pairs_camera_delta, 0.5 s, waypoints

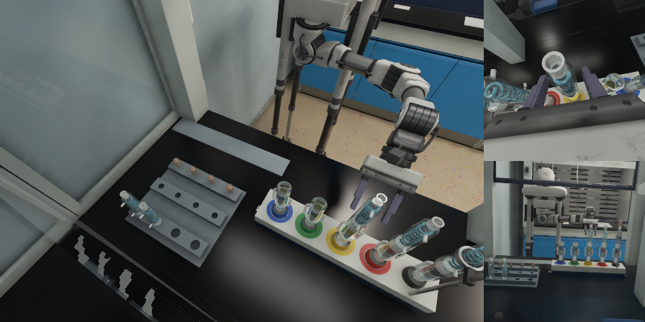R 297 117 563, -36 92 17, -86 -40 32, 59. Base. Camera 862, -4 -57 -82

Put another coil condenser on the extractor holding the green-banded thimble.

position x=+16 y=-33 z=+9 rotation rx=-0.1 ry=-0.3 rz=-0.5 | base forward=-1 left=+0 turn_left=+0.0
